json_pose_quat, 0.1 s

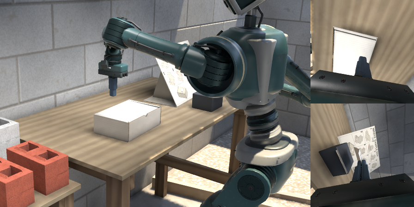R 260 -463 932, 100 -4 -6, 6 -3 100, 0. L 536 70 941, 0 0 -100, 100 3 0, 0. Base. Camera -424 1324 1398, 50 -82 -30, -85 -53 4
{"right": {"position": [0.260, -0.463, 0.932], "rotation": [0.487, 0.531, 0.498, 0.483], "gripper": 0.000}, "left": {"position": [0.536, 0.070, 0.941], "rotation": [0.001, 0.696, 0.718, -0.002], "gripper": 0.000}, "base": [0.000, 0.000, 0.000]}

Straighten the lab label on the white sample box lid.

{"right": {"position": [0.281, -0.440, 0.932], "gripper": 0.003}}
